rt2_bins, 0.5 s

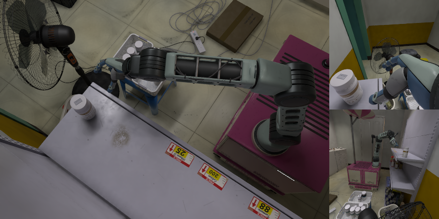R 607 -715 1200, 62 -28 -74, -41 -91 0, 69, tips 13 -2 105, 20 80 105, 6 80 105, -9 34 55, -18 33 50. Camera 788 -322 2000, -24 -20 -95, -56 83 -3

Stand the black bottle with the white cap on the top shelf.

0 56 133 62 126 122 125 24 128 127 128 128 129 128 128 130 128 128 128 128 128 128 128
